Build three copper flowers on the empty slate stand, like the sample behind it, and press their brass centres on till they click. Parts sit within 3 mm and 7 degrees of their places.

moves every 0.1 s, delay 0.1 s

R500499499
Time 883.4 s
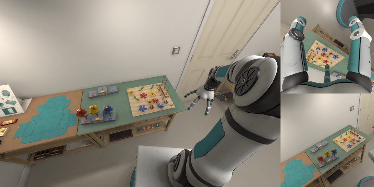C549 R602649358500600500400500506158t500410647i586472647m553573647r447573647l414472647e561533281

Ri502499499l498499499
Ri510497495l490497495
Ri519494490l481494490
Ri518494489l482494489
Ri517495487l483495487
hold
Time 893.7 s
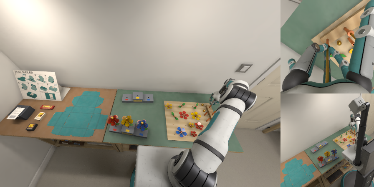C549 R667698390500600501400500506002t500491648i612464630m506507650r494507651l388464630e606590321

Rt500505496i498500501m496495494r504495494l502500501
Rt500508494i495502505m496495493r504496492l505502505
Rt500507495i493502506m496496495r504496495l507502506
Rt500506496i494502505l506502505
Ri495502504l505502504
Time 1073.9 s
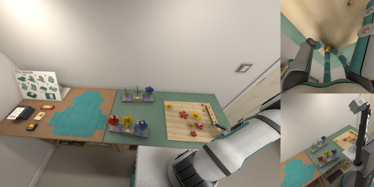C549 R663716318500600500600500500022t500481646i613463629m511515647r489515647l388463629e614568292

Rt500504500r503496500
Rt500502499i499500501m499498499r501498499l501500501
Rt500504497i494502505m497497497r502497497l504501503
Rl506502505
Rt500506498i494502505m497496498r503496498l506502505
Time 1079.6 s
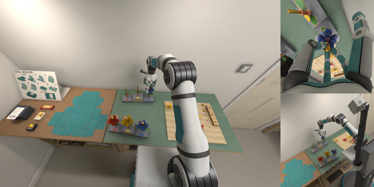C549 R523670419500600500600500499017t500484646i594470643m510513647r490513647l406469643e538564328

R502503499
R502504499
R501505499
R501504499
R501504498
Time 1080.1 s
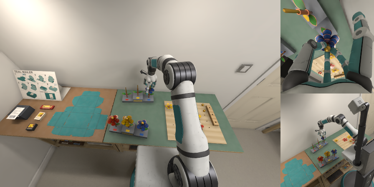C549 R523673419500600500600500499017t500484646i594470643m510513647r490513647l406469643e538565329

R501504498
hold
R501500499m496495497
hold
hold
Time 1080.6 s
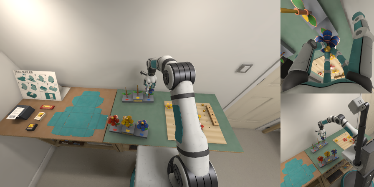C550 R523674419500600500600500499017t500484646i594470643m510513647r490513647l406469643e538565329

R501499499t500503499m498497498r502498499
Rt500499500m501500500r501500500
Rr500501500
Rm501501500r499501500
Rt500499500
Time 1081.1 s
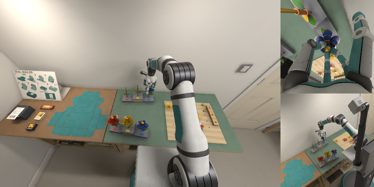C549 R523674419500600500600500499019t500482647i594470643m511514647r490514647l406469643e538565329

Rm501502500r499501500
Rt500497500m502503500r498503500
Ri504498497m502503500l496499497
Ri511496493l489496492
Ri512496492l487496491
Ri511497493l489497492
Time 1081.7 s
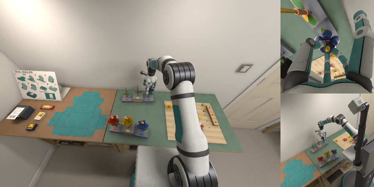C549 R523674419500600500600500499027t500479647i601467639m513517647r488517647l400467639e538565329

Ri509497493l492498494
Ri506498495l494498495
Ri503499497
hold
R501495499t500503500i501499498m497497500r502496500l498499498
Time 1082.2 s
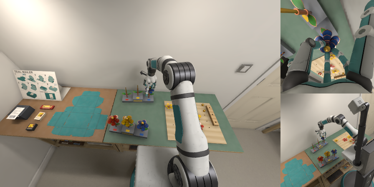C549 R523674419500600500600500499027t500479647i611464631m513518647r487517647l389464630e538565329

R500489499t500505500m496495500r503495500
R500487499t500505500i503499497r504495500l499500499
R501491498t500505500m496495499r504495499
R501495498t500505500m496495499r504495499
Rt500505500m497495500
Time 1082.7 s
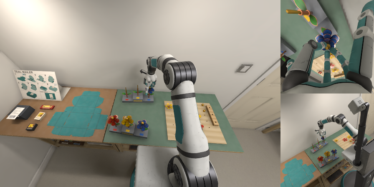C549 R523670419500600500600500499013t500486647i609464632m508512647r492511647l387464629e538564328

R501498499t500504498m498496498r503496498l501500501
Rt500514491i501500499m492489492r508489492l504501504
R501500499t500502499i503499497m498498499r502499499l500500501
R501501499t500507497i501500499m494494496r505495496l503501503
R501504498t500501500i495502504m496498499r503499499l507502506
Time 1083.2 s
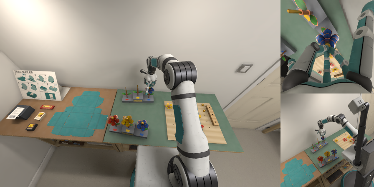C549 R523671419500600500600500499000t500494644i609465633m507506645r494506645l389464631e538564328

R502508498t500498501m498501500r501501500l507502506
R502511497t500496503i506498494m500503502r500504502l496499496
R502515496t500501500i509497492m497500499r502500499l494498495
R502516497t500502499i508497493m496498498r503499499l496499497
Ri503499497l500500499
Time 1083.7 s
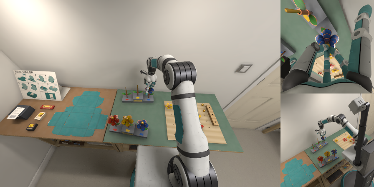C549 R523672420500600501600500499002t500493644i606466635m507507646r493508646l390464632e538564329

Ri501499499l502501502
R501515496
hold
hold
hold
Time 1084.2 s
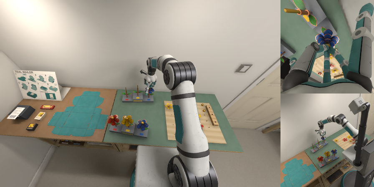C549 R523672420500600502600500499003t500493644i606465635m507508646r492508646l392465634e538564329

hold
hold
hold
hold
hold
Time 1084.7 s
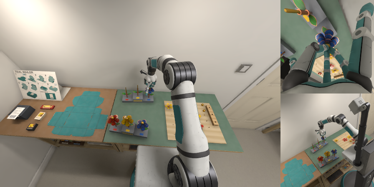C549 R523672420500600502600500499003t500493644i606465635m506508646r492508646l392465634e538564329

hold
hold
hold
hold
hold
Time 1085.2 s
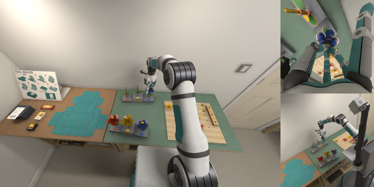C549 R523672420500600502600500499003t500493644i606465635m506508646r492508646l392465634e538564329

hold
hold
hold
hold
hold
